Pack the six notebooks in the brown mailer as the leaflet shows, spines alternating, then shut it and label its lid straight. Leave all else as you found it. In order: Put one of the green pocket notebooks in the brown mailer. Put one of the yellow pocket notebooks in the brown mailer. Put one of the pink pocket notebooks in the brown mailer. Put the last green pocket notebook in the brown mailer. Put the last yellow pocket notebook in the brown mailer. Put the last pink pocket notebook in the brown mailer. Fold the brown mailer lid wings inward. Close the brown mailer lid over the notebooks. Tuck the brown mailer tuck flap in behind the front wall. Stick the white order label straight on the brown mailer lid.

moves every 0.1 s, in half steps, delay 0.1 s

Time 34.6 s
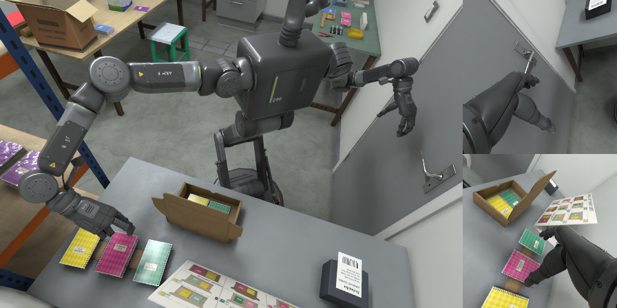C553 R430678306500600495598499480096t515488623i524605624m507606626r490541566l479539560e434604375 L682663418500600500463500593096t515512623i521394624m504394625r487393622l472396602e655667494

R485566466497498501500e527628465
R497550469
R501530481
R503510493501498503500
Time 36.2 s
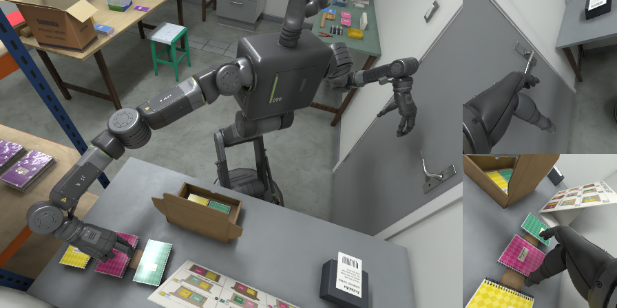C553 R427699299500600494598499481096t515488623i524605624m507606626r490541566l479539560e441633365 L682663418500600500463500593096t515512623i521394624m504394625r487393622l472396602e655667494

R503554499
R503536499
R503516499
hold
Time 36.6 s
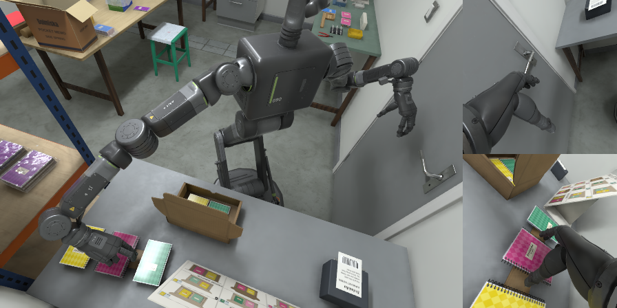C553 R427710299500600494598499480096t515488623i524605624m507606626r490541566l479539560e446639361 L682663418500600500463500593096t515512623i521394624m504394625r487393622l472396602e655667494

hold
Rt500505501i500493501m500495500
Rt500511501m500490500
Rt500508501i500494501m500490500
Rt500506500i500501500m500496500
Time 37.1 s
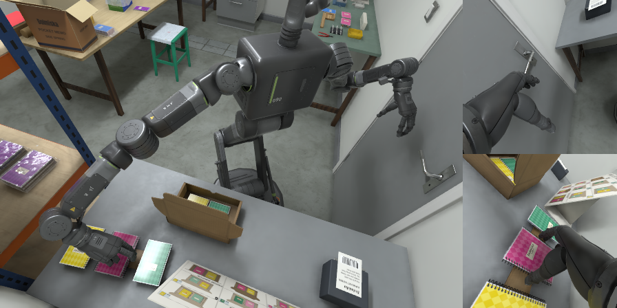C553 R427710299499600494598499480093t515493624i524600625m507601626r490541566l479539560e446640360 L682663418500600500463500593096t515512623i521394624m504394625r487393622l472396602e655667494

Rt500503501i500498500m499500500
Rt500508502i500496501m500498500r500500498l500500499
Rt500508502i500495501m500497500r500500497l500500497
Rt500509501i500494501m500494500
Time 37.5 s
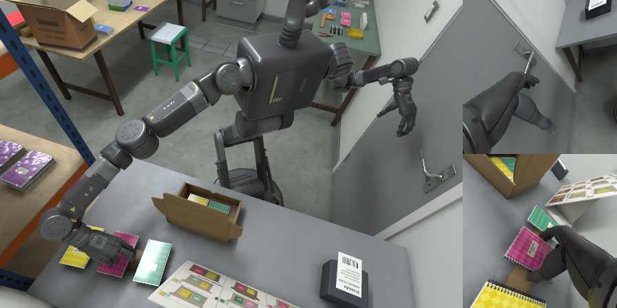C553 R427710299499600494598499480086t515497625i524599626m506598625r490541566l479539560e446640360 L682663418500600500463500593096t515512623i521394624m504394625r487393622l472396602e655667494

Rt500510501r500500497
Rt500511501i499494501m500493500r500500497l501501498
Rt500512501i499494501m500493500l501501498
Rt500513501i499493501m500492500r500500497l501501498
Rt500514501i500492501l500500498
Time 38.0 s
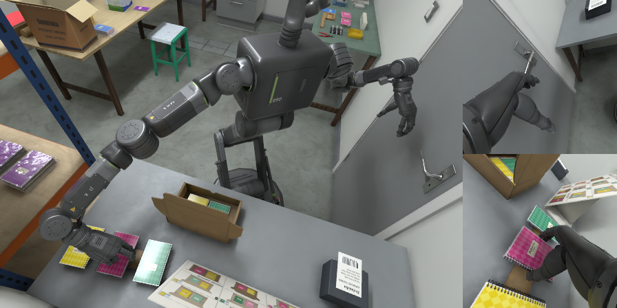C553 R427710299499600494598499480084t515499625i524598626m506597625r490541561l479540555e446640360 L682663418500600500463500593096t515512623i521394624m504394625r487393622l472396602e655667494

R501500498t501515501m500491500r500500497l500500498
R501498498t501517501i500491501l500500498
R501486498
R501470498i499491501r499501498l500501498
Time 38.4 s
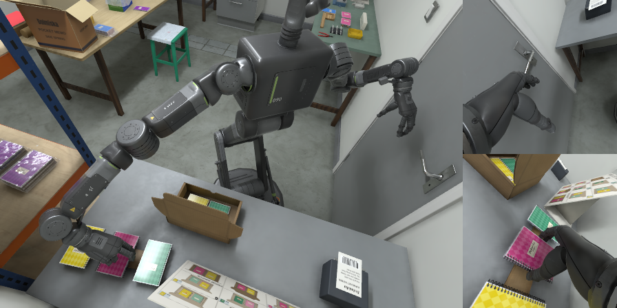C553 R427709299499600494598499481083t515499625i524597626m506597625r491541558l479540553e446640360 L682663418500600500463500593096t515512623i521394624m504394625r487393622l472396602e655667494

R505444498
R515418500
R532396500500502500500
R549382500t500516501m500491500r500502499l500501499
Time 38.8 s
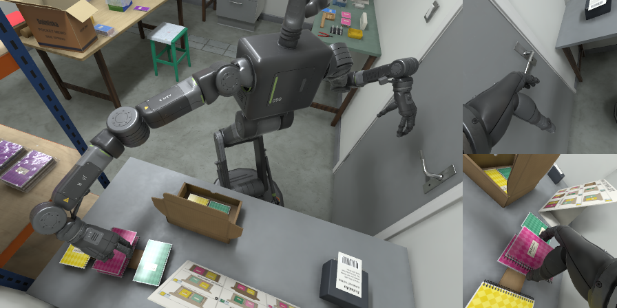C553 R429697299499600494598500480083t515499625i524597626m506597625r490541556l478541551e440633366 L682663418500600500463500593096t515512623i521394624m504394625r487393622l472396602e655667494

R563376504
R570378508498502499500
R572382518499504497500
R571388526501504498500
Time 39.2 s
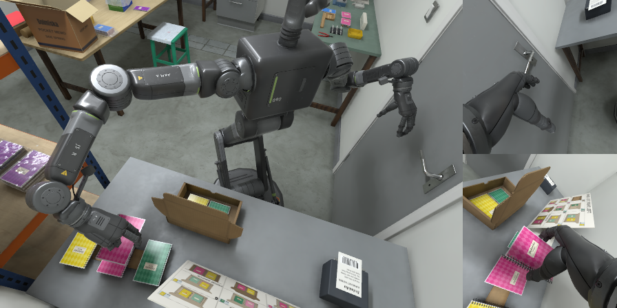C553 R441672300498600494598500479083t515499625i524597626m506597625r490543556l478542550e434605375 L682663418500600500463500593096t515512623i521394624m504394625r487393622l472396602e655667494

R575392534501504498500
R577398544
R584408555498504499500
R587422563500504500500
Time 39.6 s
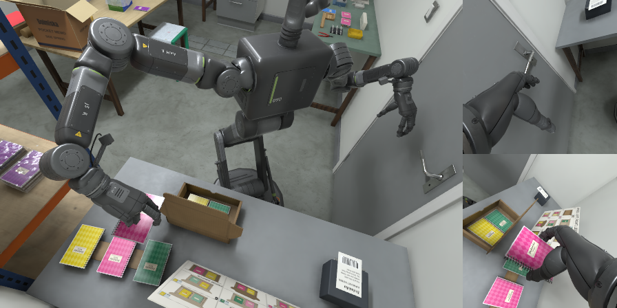C553 R457650309499600494597500477083t515499625i524597626m506597625r490543556l478542550e437581384 L682663418500600500463500593096t515512623i521394624m504394625r487393622l472396602e655667494

R591442575501504498500
R594464583501504498500
R593496586501504498500
R593528586e515476560
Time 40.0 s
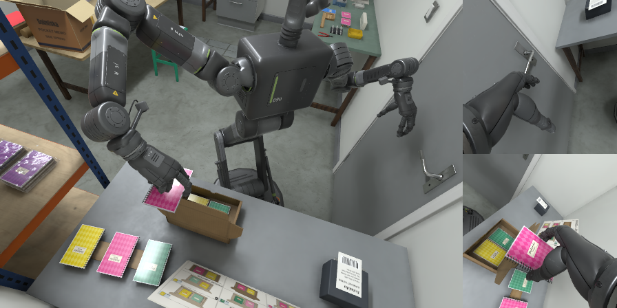C553 R476640325498600493596500473083t515499625i524597626m506597625r490543556l478542550e443565400 L682663418500600500463500593096t515512623i521394624m504394625r487393622l472396602e655667494

R586560577501504498500e506492535
R574582562e497500501
R567602544501502498500e489512461
R561614526500502500500e485526425
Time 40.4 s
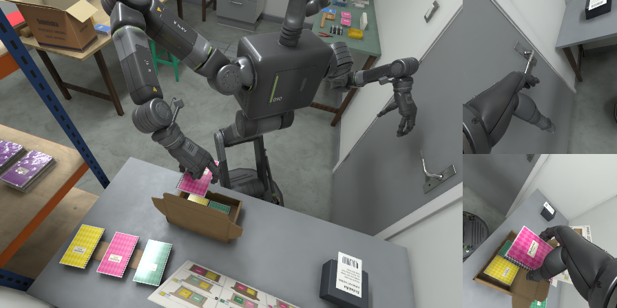C553 R493653341499600494596499471083t515499625i524597626m506597625r490543556l478542550e445562407 L683663418500600500463500593096t515512623i521394624m504394625r487393622l472396602e655667494

R553620506e483544396
R546618492500502500500
R540610481
R533600472
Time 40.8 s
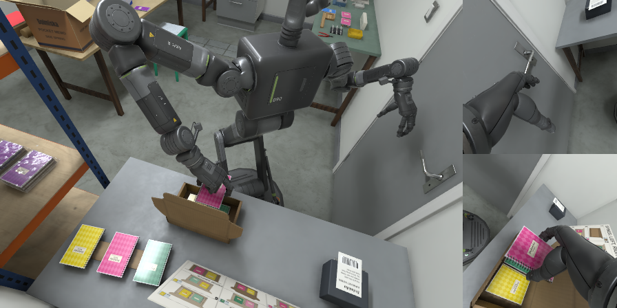C553 R504679343498600495595500469083t515499625i524597626m506597625r490543556l478542550e442570386 L682664418500600500463500593096t515512623i521394624m504394625r487393622l472396602e655667494

R526582472498502499500
R520562478
R512534485
R505512493
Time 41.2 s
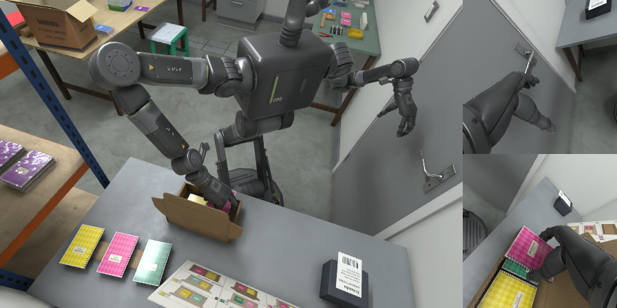C553 R509695338499600494595499468083t515499625i524597626m506597625r490543556l478542550e444584367 L682663418500600500463500593096t515512623i521394624m504394625r487393622l472396602e655667494

hold
hold
R496512488
R491528479
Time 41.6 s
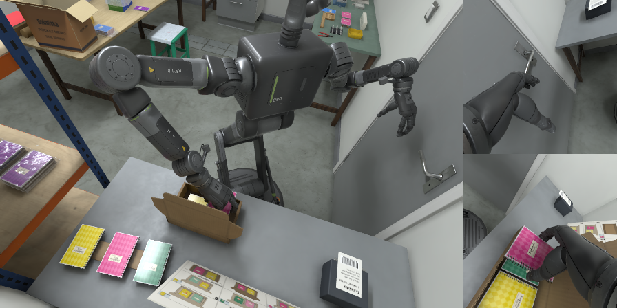C553 R509696338499600494595499469083t515499625i524597626m506597625r490543556l478542550e444586366 L682663418500600500463500593096t515512623i521394624m504394625r487393622l472396602e655667494

R490544477
R491552479
R493552484
R497544490
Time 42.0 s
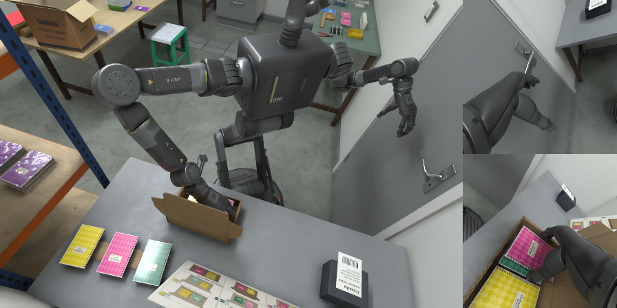C553 R507705333499600494595499469083t515499625i524597626m506597625r490543556l478542550e442594363 L682663418500600500463500593096t515512623i521394624m504394625r487393622l472396602e655667494

R500534496
R501524498t500512501i500494501m500493500
R503512499t500504500i500498500m500498500
Rt500499500i500501500m500501500
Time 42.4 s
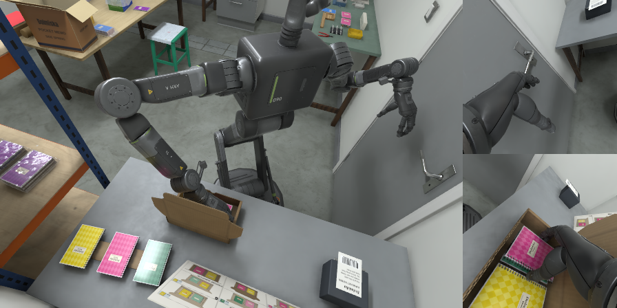C553 R506712333499600494595499469083t515498625i524597626m506597625r490543556l478542550e442602361 L682663418500600500463500593096t515512623i521394624m504394625r487393622l472396602e655667494

Rt500499500i500502500m500502500
Rt500499500i500502500m500502500
Rt500498500i500502500m500503500
Ri500502500
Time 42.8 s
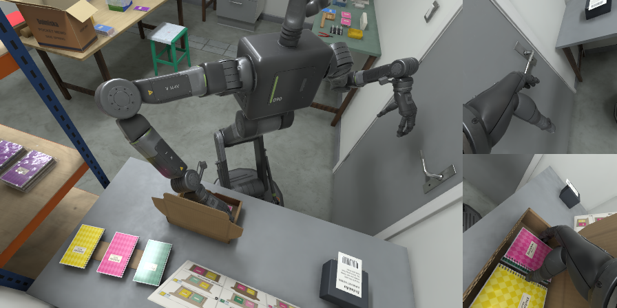C553 R507712333499600494595499468087t515497625i524599625m506599625r490543556l478542550e442603361 L682663418500600500463500593096t515512623i521394624m504394625r487393622l472396602e655667494

Rm500503500
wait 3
Rm500502499
hold
hold
Rm500502500
R501496498 L503496499
R501478498 L510484502
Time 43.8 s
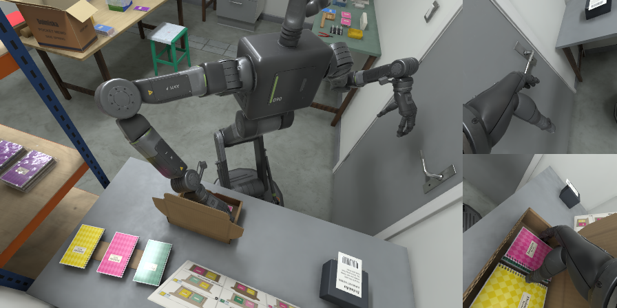C553 R506712333499600494595499468092t515494625i524601625m506601625r490543556l478542550e442603361 L682663418500600500463500593096t515512623i521394624m504394625r487393622l472396602e655667494

R503456499 L519468506e524470510
R502432501 L532446511e540448514
R499418508502500501500r500499501l500500501 L542430514e550444505
R488422530t500499500m500499500r500498504l500498504 L543424515e549438507
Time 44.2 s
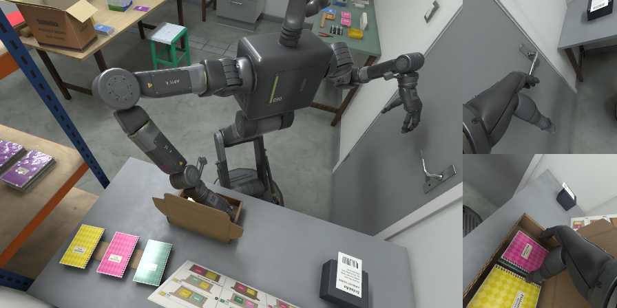C553 R507704333499600494595499469092t515494625i524601625m507603625r490543556l478542550e442595363 L686657420500600500463500593096t515512623i521394624m504394625r487393622l472396602e660661495

R479438554t500498500i500501500l501497504 L541428512e543440504
R476452559r500498507l501499503 L535438510e536452495
R480464550r500499505l501498503 L527452508e526464495
R487478532r500500504l501498503 L516470502e514472501
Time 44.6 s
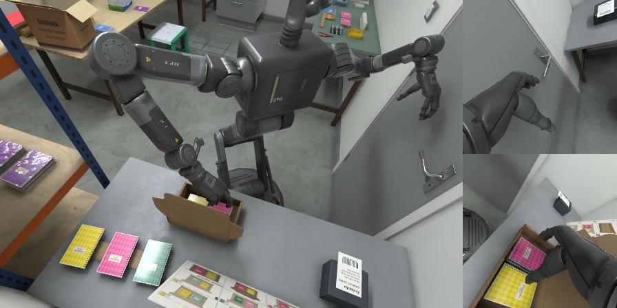C553 R503690342499600494595499468095t515492624i524602625m507602625r490541560l478540554e440582376 L694642423500600500463500593096t515512623i521394624m504394625r487393622l472396602e669650495

Rr500500502l501499503 L507488498
Rr500500502
Rr500500502
Rt500499500l500500501
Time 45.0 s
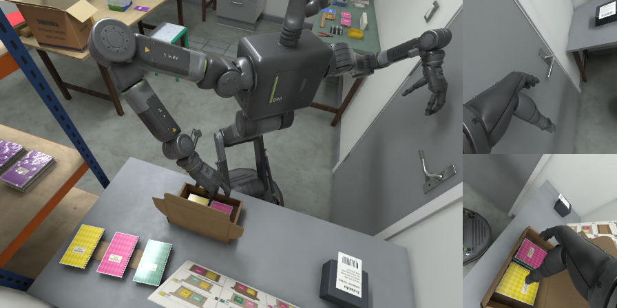C553 R501688347499600494595499468095t515492624i524602625m507602625r490540565l479538558e439579381 L697639424500600500463500593096t515512623i521394624m504394625r487393622l472396602e671646496

Rl500500501
hold
R498500499l500501501
hold
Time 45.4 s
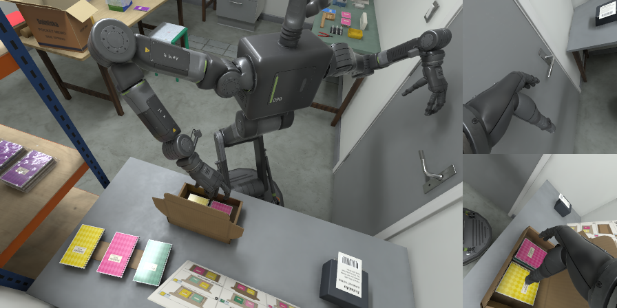C553 R501688347499600494595499468095t515492624i524602625m507602625r490540566l479538559e439579381 L696639424500600500463500593096t515512623i521394624m504394625r487393622l472396602e671646496

R499500497
hold
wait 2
B500498496
B500496490
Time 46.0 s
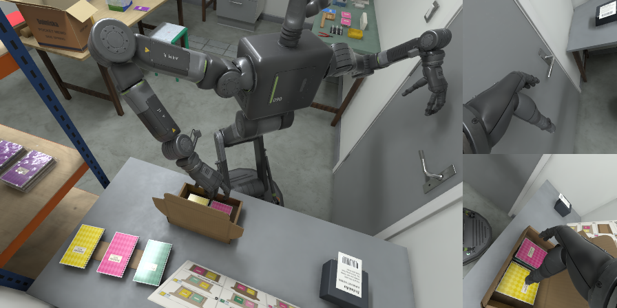C553 R501688347499600494595499468095t515492624i524602625m507602625r490540566l479539560e439579382 L696639424500600500463500593096t515512623i521394624m504394625r487393622l472396602e671646496

B500493483
R497500497 B500490478
B499487472
B499485465
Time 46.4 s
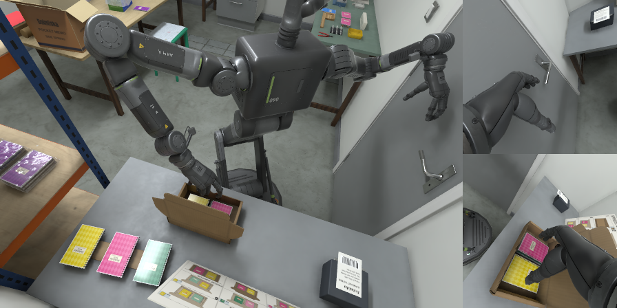C553 R493688349498600494593500463095t515492624i524602625m507602625r490540566l479539560e434579386 L693639415500600500469500595096t515512623i521394624m504394625r487393622l472396602e671646489

B499483459
B499481453
B499478448
B499476444
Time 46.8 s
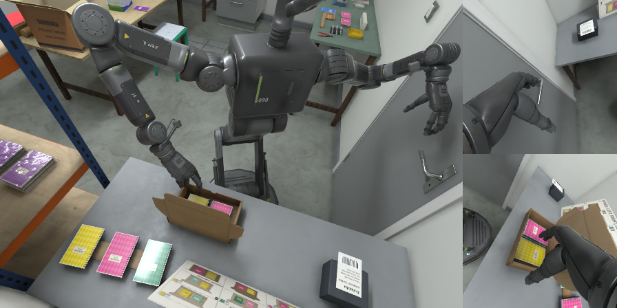C553 R475688356497600495587500451095t515492624i524602625m507602625r490540566l479539560e423579400 L682639395500600500481500598096t515512623i521394624m504394625r487393622l472396602e670646473

B499474438
B498473434
B498471431
B497469427
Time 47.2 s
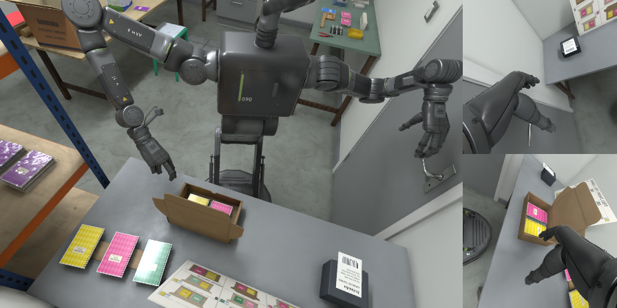C553 R452688370497600495576500436095t515492624i524602625m507602625r490540566l479539560e409579422 L662639369500600500500500600096t515512623i521394624m504394625r487393622l472396602e666646449

B497468424
B497467421
B498466420
B497465417
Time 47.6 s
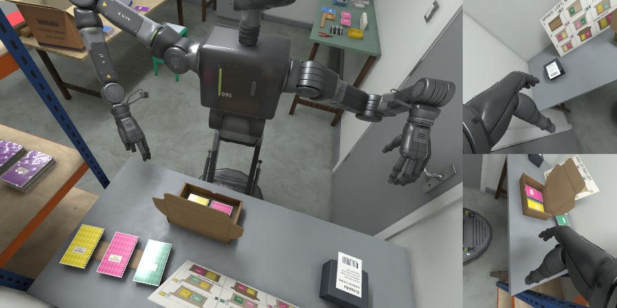C553 R427688393496600496559499420095t515492624i524602625m507602625r490540566l479539560e397579454 L631639344500600500524500597096t515512623i521394624m504394625r487393622l472396602e654646421

B497465417
B497465415
B497465415
B497465416
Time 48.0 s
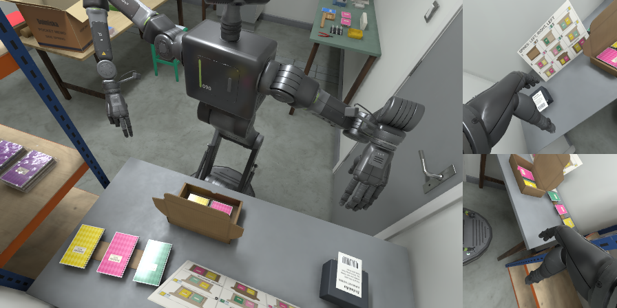C553 R406688424495600497537499407095t515492624i524602625m507602625r490540566l479539560e393579490 L591639325500600500548500588096t515512623i521394624m504394625r487393622l472396602e633646393

B497465417
B497465418
B497466420
B498467422
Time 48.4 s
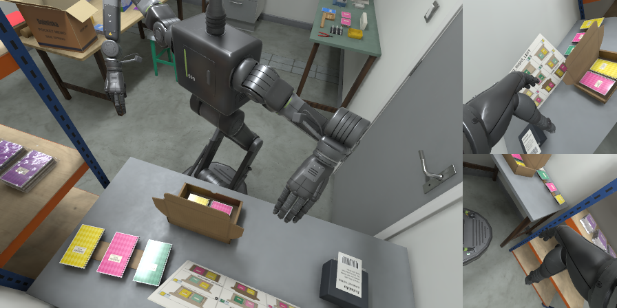C553 R395688460494600499512499401095t515492624i524602625m507602625r490540566l479539560e399579526 L549639316500600500568500573096t515512623i521394624m504394625r487393622l472396602e606646372

B498469425
B498470429
B498471431
B498473435
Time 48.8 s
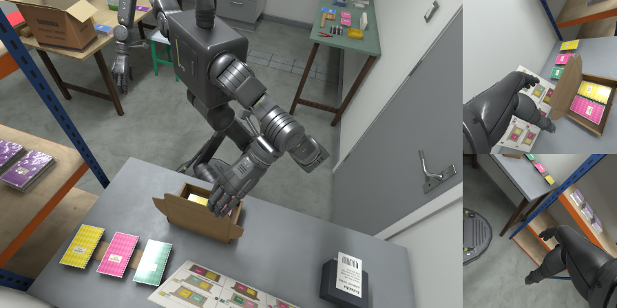C553 R392688492494600500490499401095t515492624i524602625m507602625r490540566l479539560e412579557 L510639318500600500583500556096t515512623i521394624m504394625r487393622l472396602e578646359

B498475440
B498477445
B499479451
B499481456
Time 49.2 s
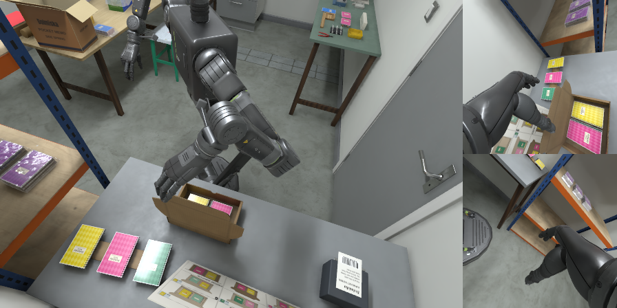C553 R396688518494600501472499404095t515492624i524602625m507602625r490540566l479539560e427579579 L481638326500600500592500540096t515512623i521394624m504394625r487393622l472396602e554646354

B499484461
B500487467
B500489473
B500491479
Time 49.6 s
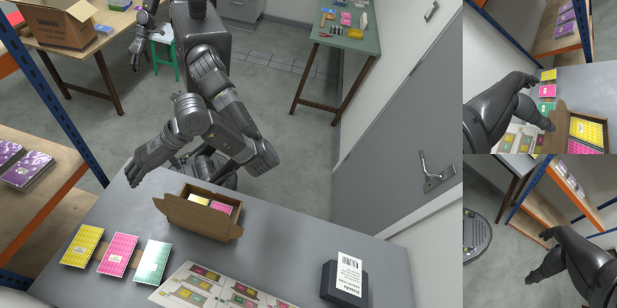C553 R400688534494600502462499408095t515492624i524602625m507602625r490540566l479539560e439579592 L463638333500600500596500530096t515512623i521394624m504394625r487393622l472396602e538646353

B500494486
B500497492
hold
hold
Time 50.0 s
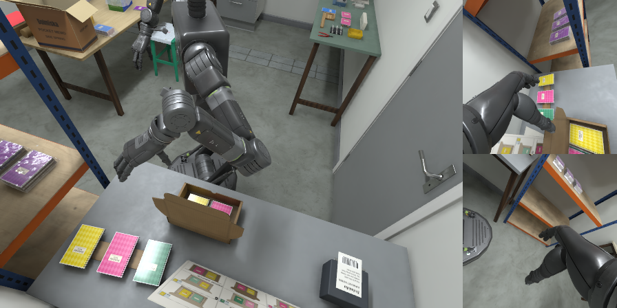C553 R402688539494600502458499409095t515492624i524602625m507602625r490540566l479539560e444579596 L457638336500600500597500526096t515512623i521394624m504394625r487393622l472396602e531646353

hold
hold
hold
hold
R497508501e498506499 L497506501e489518500
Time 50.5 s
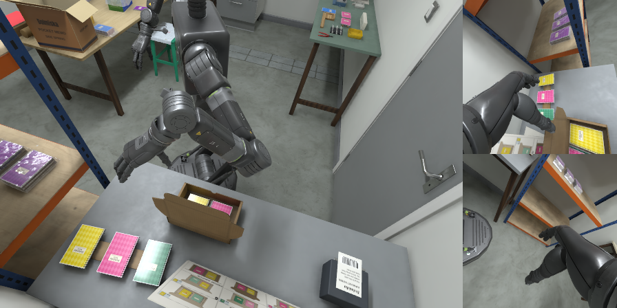C553 R402688539494600502458499409095t515492624i524602625m507602625r490540566l479539560e444579596 L457639336500600500597500526096t515512623i521394624m504394625r487393622l472396602e531646353

R498522499e495518496 L498522499e475544497
R498540499e493534495 L496540499e469564496
R498552499e493546497 L496552499e470574499
R498556499e492552499 L496554500e471574502
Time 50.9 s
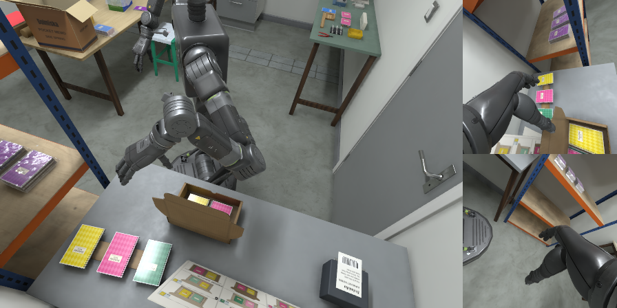C553 R402692539494600502458499409095t515492624i524602625m507602625r490540566l479539560e443583596 L457643336500600500597500526096t515512623i521394624m504394625r487393622l472396602e527654353

R498550499e494546500 L497548501e476566501
R497542501e499540497 L497542501e478558500
R497538501e501536498 L498540499e479552498
R498538499e499538497 L498538499e477554497
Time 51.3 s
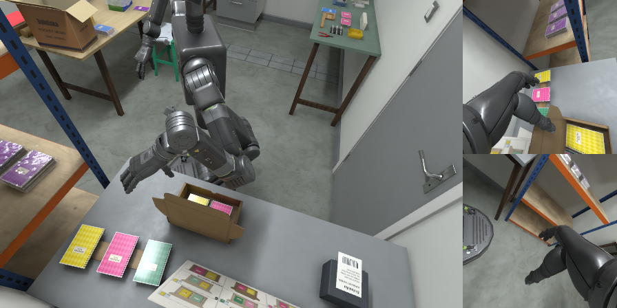C553 R402703539495600502458500409095t515492624i524602625m507602625r490540566l479539560e441593595 L457654336500600500597500526096t515512623i521394624m504394625r487393622l472396602e522668353

R498530499e503530493 L498530499e473548492
R496514499e507514492 L497514501e476532490
Re504502495
hold
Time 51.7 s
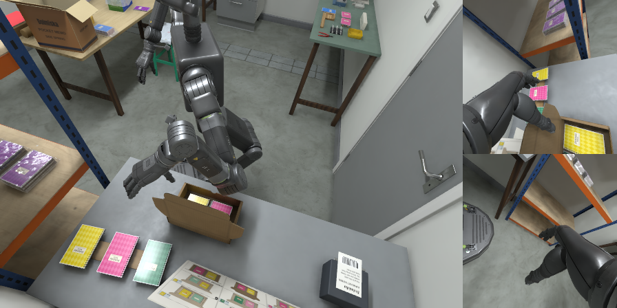C553 R402710539494600502458499409095t515492624i524602625m507602625r490540566l479539560e442599594 L457661336500600500597500526096t515512623i521394624m504394625r487393622l472396602e517678352

L500500500
R499502502
hold
hold
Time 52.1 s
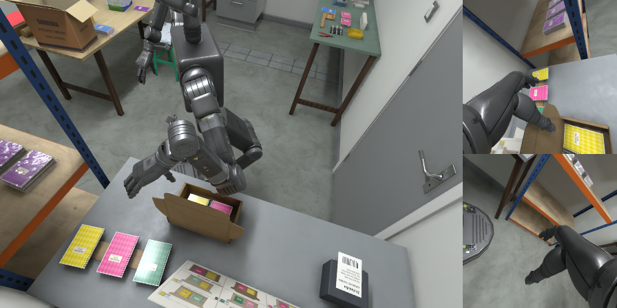C553 R402709539494600502458499409095t515492624i524602625m507602625r490540566l479539560e442598594 L457660336500600500597500526096t515512623i521394624m504394625r487393622l472396602e517678352

Li501500500m501500500r500516501l500505502
Li502500500r500543492l502529507
Lm502500500r502562465l506558491
Li502500500r503549448l507559464
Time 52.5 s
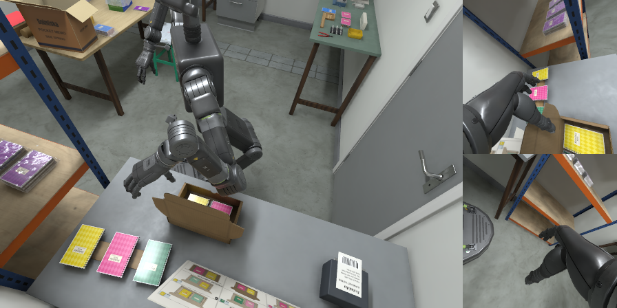C553 R402709539494600502458499409095t515492624i524602625m507602625r490540566l479539560e442598594 L457660336500600500597500526096t515512623i522395624m505394625r487424619l473414608e517678352

Lr503523457l505534455
Lr501504479l501508466
Ll500500488
Lr500500496l500500495
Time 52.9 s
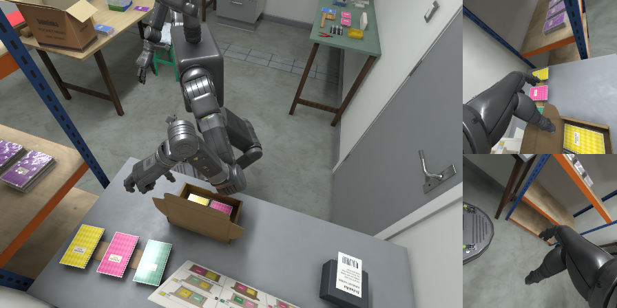C553 R402709539494600502458499409095t515492624i524602625m507602625r490540566l479539560e442598594 L457660336500600500597500526096t515512623i524395624m506394625r490460570l478461563e517678352

L491504496500486500500e514494501
L484508492500468500500e535482505
L476514484498446499500e550462505
L469518479498430499500e556440499
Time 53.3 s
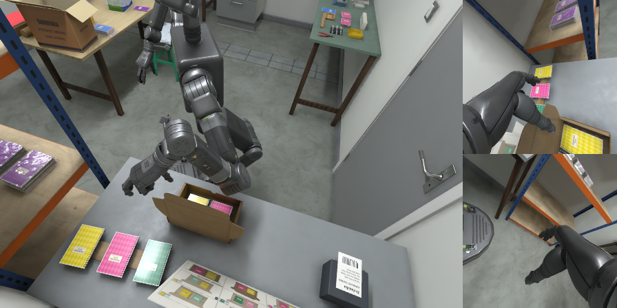C553 R402709539494600502458499409095t515492624i524602625m507602625r490540566l479539560e442598594 L455662334500600500591500541096t515512623i524395624m506394625r490460567l478461560e520676352

L464526477498422499500e537436489
L463528474498420499500e503444475
L461532469498418499500
L461534467498418499500
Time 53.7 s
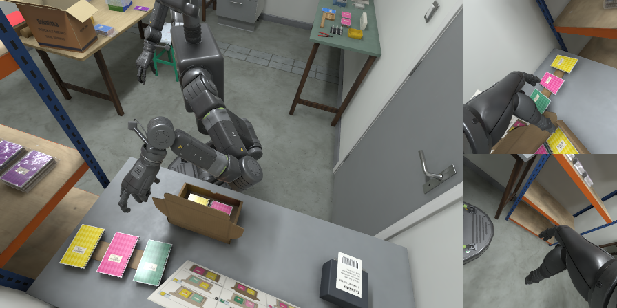C553 R402709539494600502458499409095t515492624i524602625m507602625r490540566l479539560e442598594 L449667329501600499555500583096t515512623i524395624m506394625r490460567l478461560e527664349

L465538464498418499500
L469542460498418499500
L475546456499418497500
L481548450499418497500
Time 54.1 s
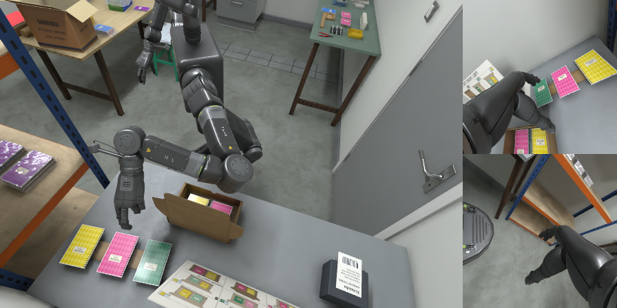C553 R402709539494600502458499409095t515492624i524602625m507602625r490540566l479539560e442598594 L442676321503600500499500600096t515512623i524395624m506394625r490460567l478461560e517651341

L492550445498418499500
L504552441500418500500
L518548438500418500500
L531544437501420498500
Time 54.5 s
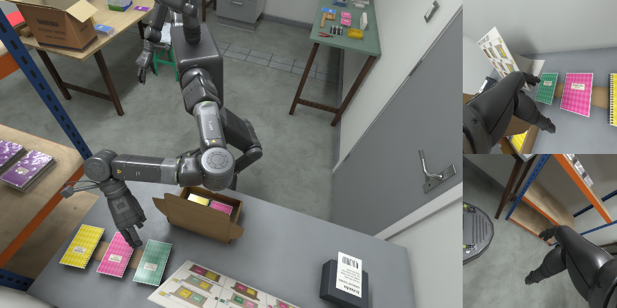C553 R402709539494600502458499409095t515492624i524602625m507602625r490540566l479539560e442598594 L442687309504600502443500582096t515512623i524395624m506394625r490460567l478461560e505638336

L546538439501420498500
L558532441501420498500
L555522449500432500500
L545514462500448500500e487488501
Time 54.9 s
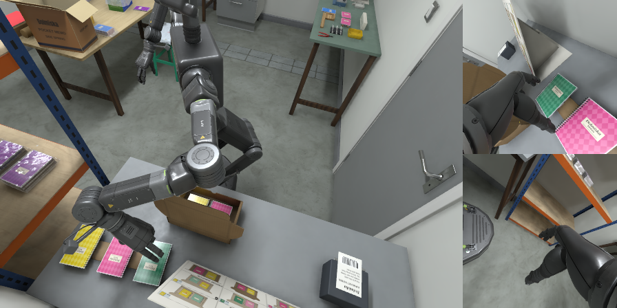C553 R402709539494600502458499409095t515492624i524602625m507602625r490540566l479539560e442598594 L452695297503600505407501537096t515512623i524395624m506394625r490460567l478461560e498633335

L528506479498470499500e491486501
L509500493498488499500
L500498500
hold
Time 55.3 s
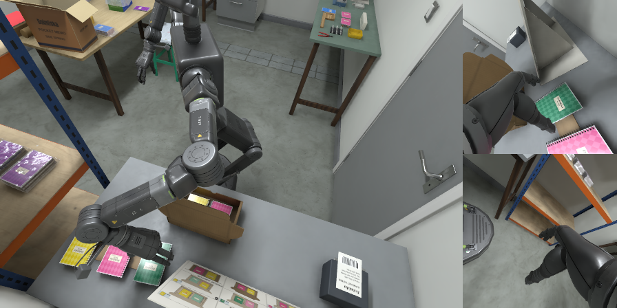C553 R402709539494600502458500409095t515492624i524602625m507602625r490540566l479539560e442598594 L458696293502600505402501519096t515512623i524395624m506394625r490460567l478461560e496630335

L497500501
L499514502
L501532503500498500500
L502550501e478490500
L500560500500498500500e467488497
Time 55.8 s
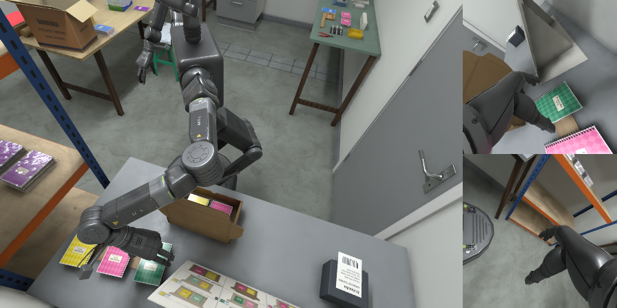C553 R402709539494600502458499409095t515492624i524602625m507602625r490540566l479539560e442598594 L458700293502600505402501518096t515512623i524395624m506394625r490460567l478461560e495631334

L500552500500498500500e468486500
L499538502500498500500
L498518499
hold
